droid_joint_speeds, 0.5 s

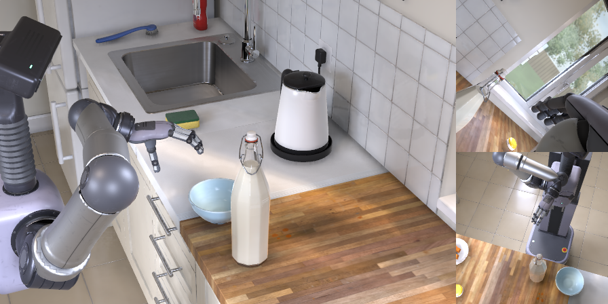R joints 158 35 81 133 89 98 -74, 358 -42 341, 47 -14 -87, 84 -25 49, 81, tips 13 -11 103, 18 89 104, 3 89 105, -11 90 102. Torso joints 788. Camera -30 -1300 1133, 32 80 -51, 93 -37 -1

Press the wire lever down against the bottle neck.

done
